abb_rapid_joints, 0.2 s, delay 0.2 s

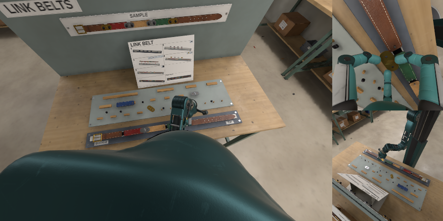R joints -10 4 117 -26 -91 -147, 430 12 37, -4 -2 -100, -86 51 2, 35, tips 0 -26 136, 23 13 137, -22 13 136. Torso joints 725. Base. Head 19 62. Camera 90 20 743, 44 15 -89, 33 -95 0
MoveAbsJ [-10.0,4.3,116.8,-25.5,-90.8,-147.2], vmax, fine, tool0;
g_MoveTo 35.4;
Set_thumb [0.0,-25.9,136.2];
Set_index [23.0,13.3,136.6];
Set_middle [-22.2,12.8,135.9];
Set_torso [725.4];
Set_base [0.0,0.0,0.0];
Set_head [19.0,62.4];

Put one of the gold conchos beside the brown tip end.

MoveAbsJ [-9.1,3.7,116.7,-25.2,-89.7,-147.8], vmax, fine, tool0;
g_MoveTo 20.6;
Set_thumb [0.0,-22.9,134.3];
Set_index [18.0,9.3,133.7];
Set_middle [-19.2,10.8,134.9];
Set_base [-0.1,0.0,0.0];
Set_head [18.9,62.4];
